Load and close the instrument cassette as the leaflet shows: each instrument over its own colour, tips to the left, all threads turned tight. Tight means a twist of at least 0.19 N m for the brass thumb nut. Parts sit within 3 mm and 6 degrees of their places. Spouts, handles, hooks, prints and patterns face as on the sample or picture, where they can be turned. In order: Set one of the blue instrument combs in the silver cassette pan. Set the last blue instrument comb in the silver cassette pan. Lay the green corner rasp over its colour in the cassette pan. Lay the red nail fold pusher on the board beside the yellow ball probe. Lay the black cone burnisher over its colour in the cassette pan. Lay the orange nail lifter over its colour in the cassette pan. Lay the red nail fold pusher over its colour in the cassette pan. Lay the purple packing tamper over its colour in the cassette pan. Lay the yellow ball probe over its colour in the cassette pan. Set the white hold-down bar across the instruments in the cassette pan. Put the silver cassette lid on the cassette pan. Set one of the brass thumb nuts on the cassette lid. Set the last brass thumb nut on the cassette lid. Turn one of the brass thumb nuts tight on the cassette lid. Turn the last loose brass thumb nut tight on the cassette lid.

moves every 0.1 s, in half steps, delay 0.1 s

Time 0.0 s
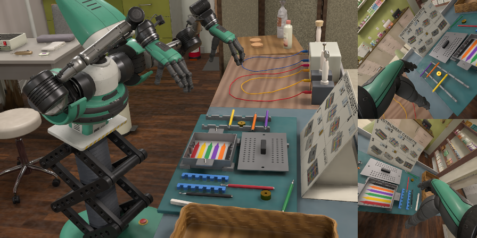C526 R489617550500600500585500447096t515488623i521606624m504606625r487607622l472604602e403606523 L538632639499600501416499554096t515512623i521394624m504394625r487393622l472396602e506631722

hold
B503502503
B509507510
R502500501 L502500501 B517514520
B525521529
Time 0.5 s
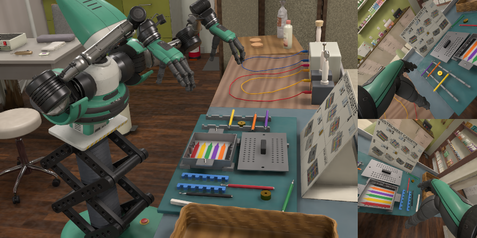C526 R492616551501600500585499448096t515488623i521606624m504606625r487607622l472604602e405606523 L539632642500600501415500552096t515512623i521394624m504394625r487393622l472396602e507631723

B531525536
B533527538
B532526537
B527523532
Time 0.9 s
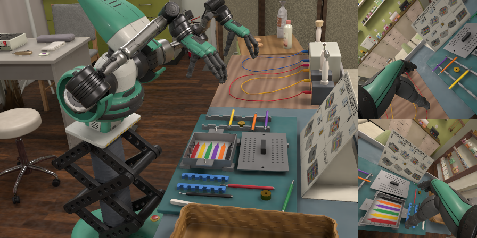C526 R518617563500600500590500457096t515488623i521606624m504606625r487607622l472604602e431606526 L556633658499600501410499543096t515512623i521394624m504394625r487393622l472396602e513631735

B521517525
B512510515
hold
hold
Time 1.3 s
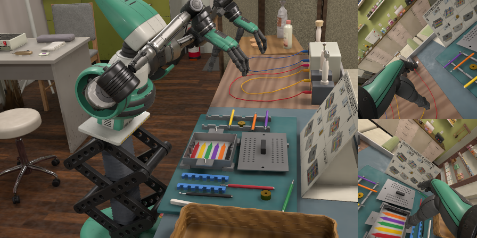C526 R533617573500600500593500462096t515488623i521606624m504606625r487607622l472604602e451606530 L565633669499600500407499538096t515512623i521394624m504394625r487393622l472396602e518631744

hold
hold
hold
hold
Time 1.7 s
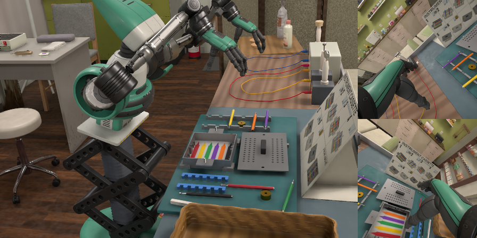C526 R532616572500600500593500462096t515488623i521606624m504606625r487607622l472604602e451606530 L564632669499600501407499538096t515512623i521394624m504394625r487393622l472396602e518631744

hold
R497502503504500499500
R497506509510498502500
R499512515516498504500
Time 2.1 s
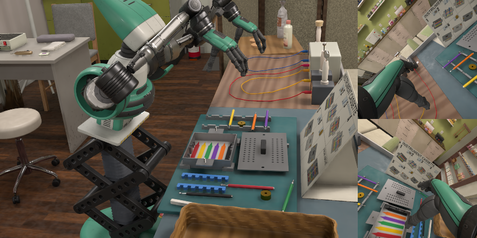C526 R532617572500600502593500462096t515488623i521606624m504606625r487607622l472604602e451606530 L564632669499600501407499538096t515512623i521394624m504394625r487393622l472396602e518631744

R500516519522496504500
R496518524530496506500
R494520530536496507500e491518488
R492520535542498509500
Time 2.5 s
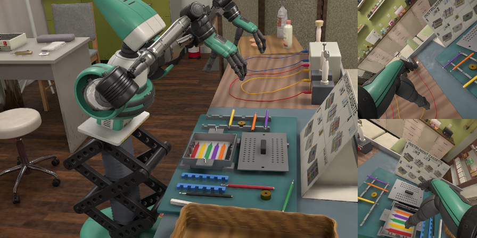C526 R531620577496598519593510466096t515488623i521606624m504606625r487607622l472604602e451609529 L564632669499600501407499538096t515512623i521394624m504394625r487393622l472396602e518631744

R490516541548498509500
R487510542554500511500
R486504544559502513500
R484496543564504517500e485534484
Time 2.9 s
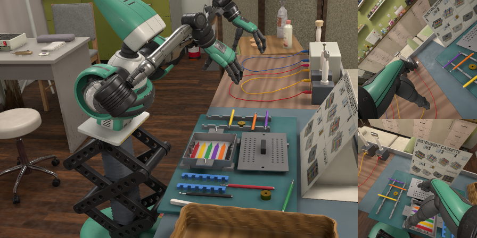C526 R529623587490586550592527473096t515488623i521606624m504606625r487607622l472604602e450614526 L564632669499600501407499538096t515512623i521394624m504394625r487393622l472396602e518631744

R483486543572504519500e479532482
R483472536577508521500e476538483
R485460529580512525500
R490448516585514529500
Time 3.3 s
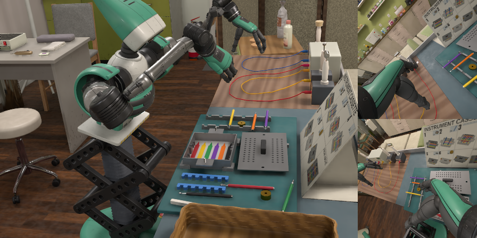C526 R525617596483550585586549488096t515488623i521606624m504606625r487607622l472604602e446621523 L564632669499600501407499538096t515512623i521394624m504394625r487393622l472396602e518631744

R494440500588516532500
R500430481593520536500
R508424460596522541500
R517426436598522546500
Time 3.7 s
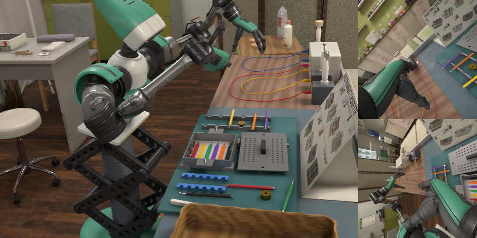C526 R525602596490487599573567516096t515488623i521606624m504606625r487607622l472604602e440631520 L564632669499600501407499538096t515512623i521394624m504394625r487393622l472396602e518631744

R526432411601524549500
R532444386602526554500
R538462365605526557500
R542484349606524559500
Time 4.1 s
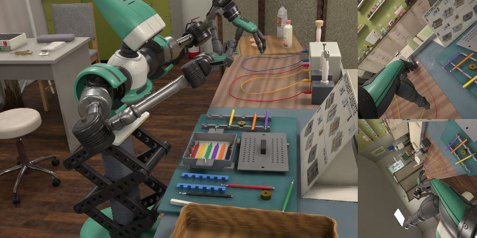C526 R531587576521429567554565553096t515488623i521606624m504606625r487607622l472604602e432638518 L564632669499600501407499538096t515512623i521394624m504394625r487393622l472396602e518631744

R542510337607524562500
R538538329609524563500
R532566329609524565500
R524596332612524566500
